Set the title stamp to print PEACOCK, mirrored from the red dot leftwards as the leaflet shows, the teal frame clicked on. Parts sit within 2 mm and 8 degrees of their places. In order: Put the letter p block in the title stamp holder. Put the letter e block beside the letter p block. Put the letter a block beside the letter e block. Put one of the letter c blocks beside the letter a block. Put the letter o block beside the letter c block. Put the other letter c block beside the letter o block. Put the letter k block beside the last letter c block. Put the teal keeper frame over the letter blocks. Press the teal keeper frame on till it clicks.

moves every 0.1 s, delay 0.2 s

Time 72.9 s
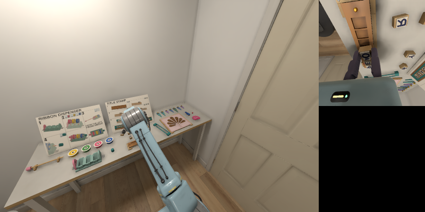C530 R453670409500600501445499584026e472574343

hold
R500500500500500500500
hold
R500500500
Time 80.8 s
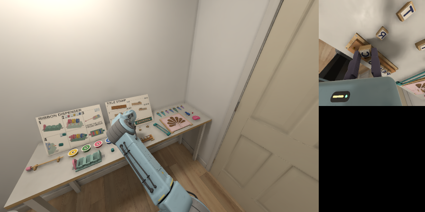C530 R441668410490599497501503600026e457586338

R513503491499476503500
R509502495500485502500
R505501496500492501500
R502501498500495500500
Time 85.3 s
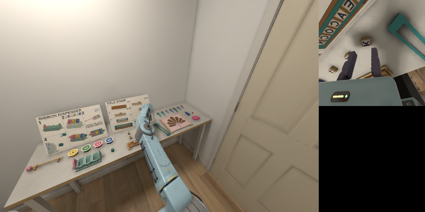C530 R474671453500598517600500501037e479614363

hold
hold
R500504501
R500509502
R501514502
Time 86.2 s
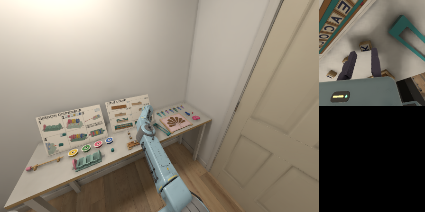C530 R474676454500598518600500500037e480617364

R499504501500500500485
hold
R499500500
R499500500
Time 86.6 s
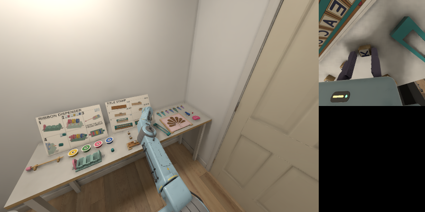C530 R474680455500598518600500500037e482620365

hold
hold
R500500500500500500494
hold
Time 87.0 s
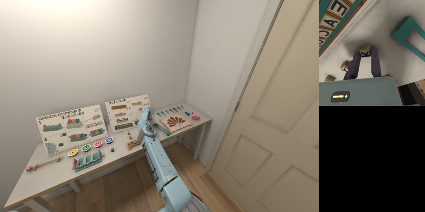C530 R474680455500598518600500500026e482620365

hold
R500492500
R500483499500499500500
R497474494499493499500
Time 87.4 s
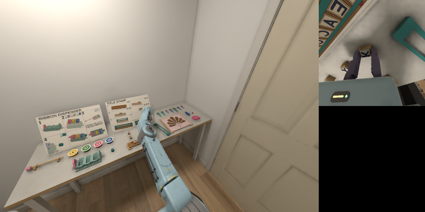C530 R474680455500598518600500500026e482620365

R492471488498486499500
R486476478497476498500
R483487469496467497500e472473478
R479495463495460497500
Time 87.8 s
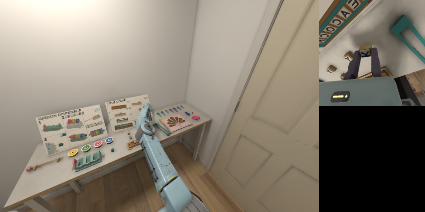C530 R472670452499599517599499511026e479613363

R478499461495457498500
R478501460496456499500
R477501460497457500500
R477502460497456501500
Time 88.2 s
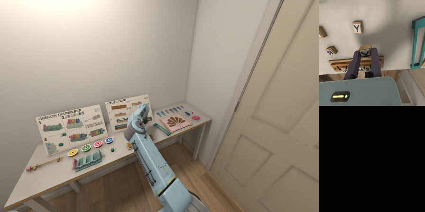C530 R464667438495599510578498563026e467600353

R477502460497456502500
R477503460498456503500
R478504461499457504500
R481505467499462504500e499483488
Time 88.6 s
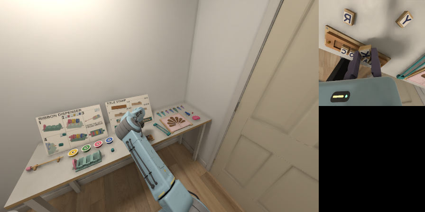C530 R454668420490599501523501597026e463587344

R484504472500469504500e499488491
R488503480500478503500
R493502487500486502500
R496502493500492501500
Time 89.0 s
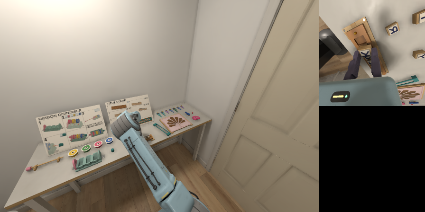C530 R445669406485599494466501594026e463579338

R498501497500496501500
hold
hold
hold
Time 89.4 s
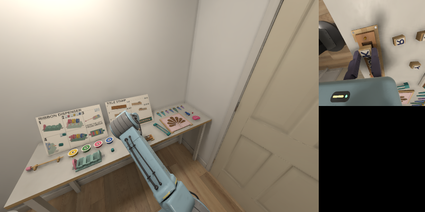C530 R443670402484598492453500588026e463577337

R500503500
R500506500
R500508501
R501508501500501499500
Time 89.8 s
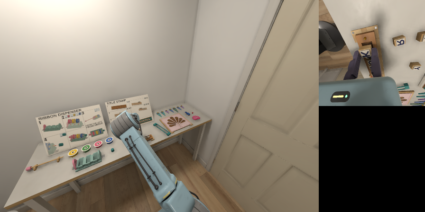C530 R443671402484598492453500588026e463578338

R500508500
R500508499500500500500
R500507500
R500505500
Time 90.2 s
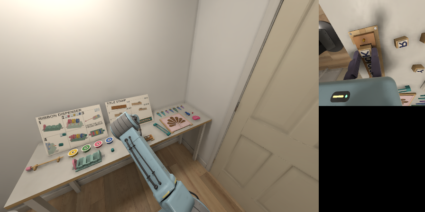C530 R443674402485598492453500588026e462580338

R500503500
R500503500
hold
hold
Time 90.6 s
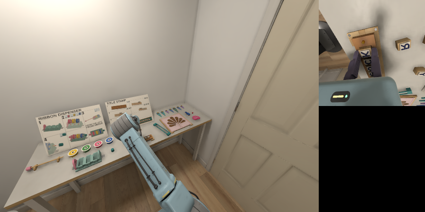C530 R443676402484598492453500588026e462581339

R500500501500500500510
R499500501500500500508
R499499501
R500497500
R501492501
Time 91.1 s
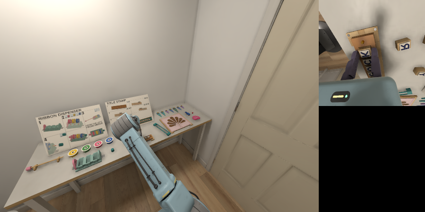C530 R443677402484598492453500588034e462581339

R503486502500502500512
R510481507499506499500
R520481514499511497500
R532488523499517496500
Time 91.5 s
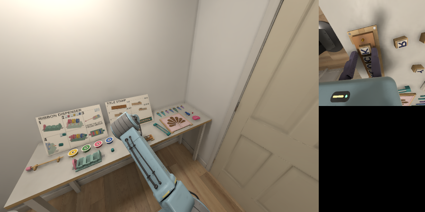C530 R443673403484598492454500589036e463579339

R541495529498522496500
R546500533498525495500
R546501534499526495500
R547501534500527495500
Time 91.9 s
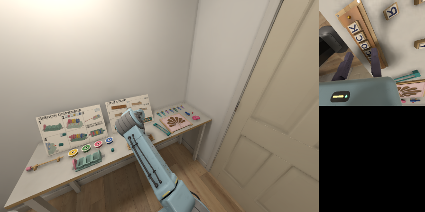C530 R456667412487599493477504597046e467580343

R547501533500526496500
R547502533500526496500
R546502534500526496500
R546503534501526496500
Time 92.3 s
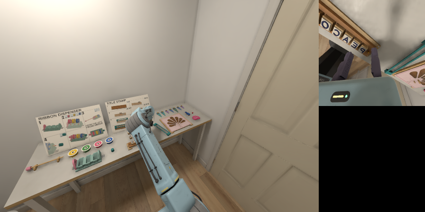C530 R477668426492600496517506598046e475587353

R546504533501525496500
R540505529501522497500
R533505524502519497500
R524504517502513498500
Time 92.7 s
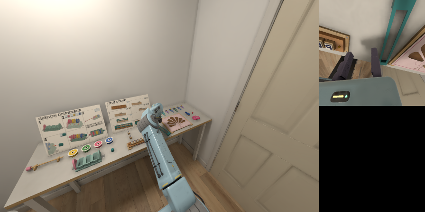C530 R497669441497600498554503584046e487599364

R515503511501508499500
R509502507501505499500
hold
R501500501
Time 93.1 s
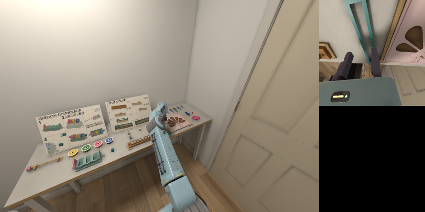C530 R508671449500600499571500571046e497607369

hold
hold
hold
R500505499
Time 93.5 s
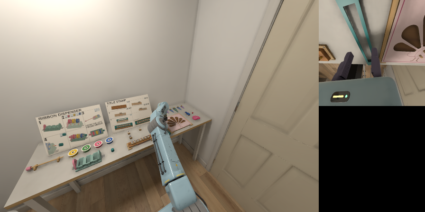C530 R509671449501600500572500569046e498607370

R500510499
R500515499
R501517499
R501516499
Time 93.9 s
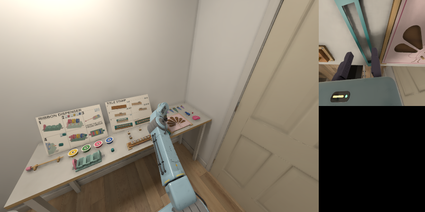C530 R509673449500600500572500569046e497608370

R500513500
R500508500
R500504499500500500481
R499501499e496502499
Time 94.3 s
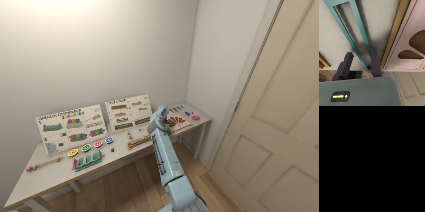C530 R509680449500600500572500569046e497611370

R498500499
hold
hold
hold
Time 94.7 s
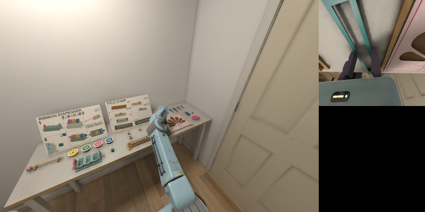C530 R509681449501600500572500569036e496612370

hold
R500500500500500500490
hold
hold
R500493500
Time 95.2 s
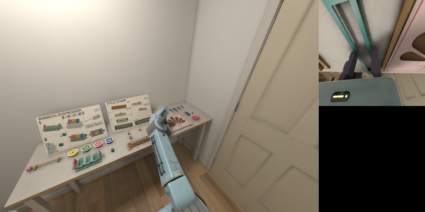C530 R509681448500600500572500569035e496612370

R500484500
R499471499500499500500
R495465497500497500500
R485469489500490500500
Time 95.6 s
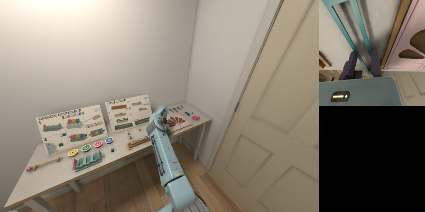C530 R509678448500600500572500570035e496610370

R475481481499482500500
R463490473499473500500
R455497467499467500500
R449501462500464500500e461473469
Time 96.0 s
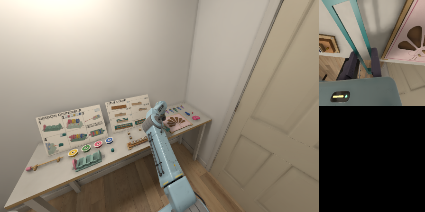C530 R503665444500600500560500580035e490599365

R449503462500463500500e465476468
R449504462499463500500
R451506463499464500500
R456508467499467500500
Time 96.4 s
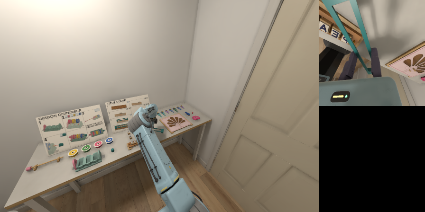C530 R482665429500600501512499599035e474587352

R464509474500473500500
R475508481500481500500
R483505487500488500500
R491502494500494500500
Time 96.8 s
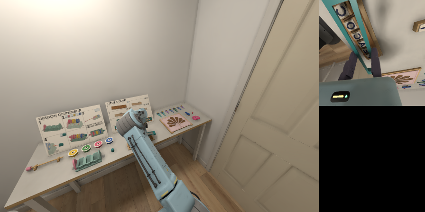C530 R463668415500600500464500593035e466581342

R496501498500498500500
R499501499499499500500
hold
R500500500500500500500
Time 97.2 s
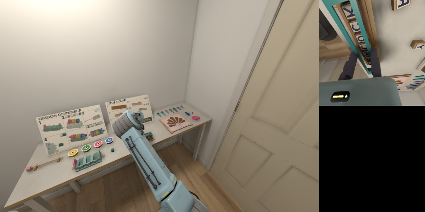C530 R458670412500600501453500588035e464580340

hold
R500500500
R500502500
R500504500
R500506500501500499500
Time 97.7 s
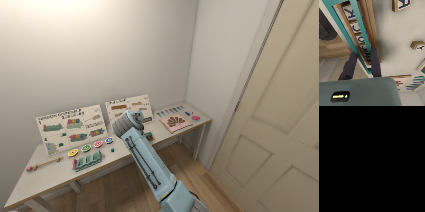C530 R458670411500600500453500588035e464580340

R501507501
R500508500
R500507500
R500505500
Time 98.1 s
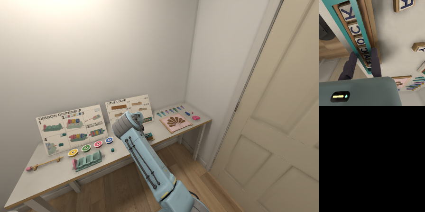C530 R458673412501600501453500588035e463581340

R500504500
R500504500
R500503500
hold
